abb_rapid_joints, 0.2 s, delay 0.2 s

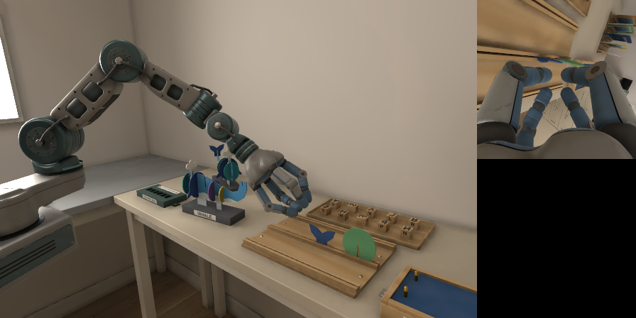R joints -2 67 42 93 25 2 65, 349 -584 106, -11 -74 -67, -74 -38 55, 26, tips 0 -22 157, 22 0 157, 0 23 157, -23 0 157. Torso joints 576. Base. Camera -316 -695 383, 91 35 -24, 34 -94 -6
MoveAbsJ [-2.3,67.3,41.9,92.7,24.5,2.3,65.4], vmax, fine, tool0;
g_MoveTo 25.9;
Set_thumb [0.0,-22.3,157.4];
Set_index [22.4,0.0,157.3];
Set_middle [0.0,22.6,157.3];
Set_ring [-22.9,0.0,157.0];
Set_torso [576.3];
Set_base [0.0,0.0,0.0];

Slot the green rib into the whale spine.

MoveAbsJ [10.3,50.6,57.1,68.9,39.0,14.2,73.2], vmax, fine, tool0;
g_MoveTo 25.8;
Set_thumb [0.0,-22.7,157.4];
Set_index [23.1,0.0,157.5];
Set_middle [0.0,23.2,157.4];
Set_ring [-23.6,0.0,157.0];
